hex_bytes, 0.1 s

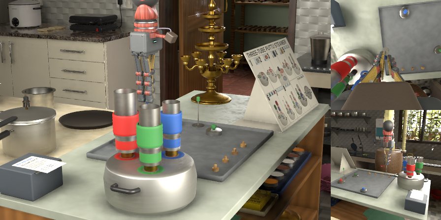R -53 360 1482, 1 100 1, 51 -1 86, 9. Base. Camera 571, 0 26 96, 100 1 0

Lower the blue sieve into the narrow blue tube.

76F780726800800800F21800800800
